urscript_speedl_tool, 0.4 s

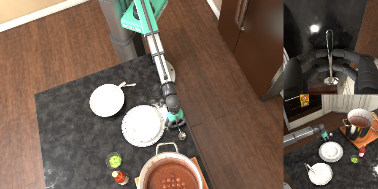R -13 1523 503, 6 98 -21, 96 0 29, 8, tips 18 -13 131, 18 11 131, -18 11 131, -18 -11 131. Camera 1526, -14 90 42, 99 15 0

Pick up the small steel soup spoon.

speedl(in_tool([0.000, 0.000, 0.000, 0.00, 0.00, 0.00]), a=5)
rq_move(255)
set_thumb([0.000, 0.002, -0.002])
set_index([0.000, -0.005, -0.003])
set_middle([0.000, -0.006, -0.004])
set_ring([0.000, 0.007, -0.004])
